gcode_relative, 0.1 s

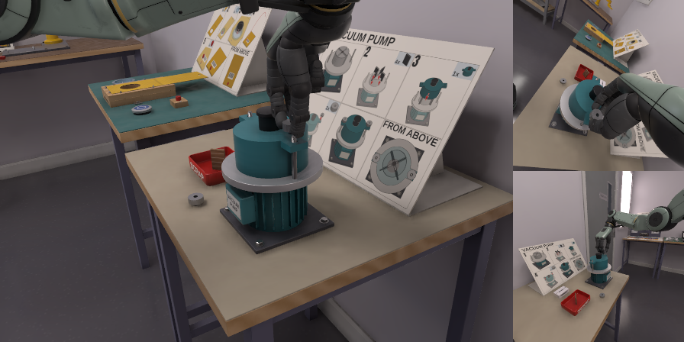R 665 -222 205, 0 0 -100, 29 96 0, 20, tips 20 36 148, 30 75 150, 7 75 149, -13 51 67. Base. Camera 344 -696 405, 43 79 -44, 86 -50 -6

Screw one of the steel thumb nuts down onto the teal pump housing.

G91 G1 X-0.3 Y-0.5 Z-1.6 A0.0 B0.0 C0.0 S5.0
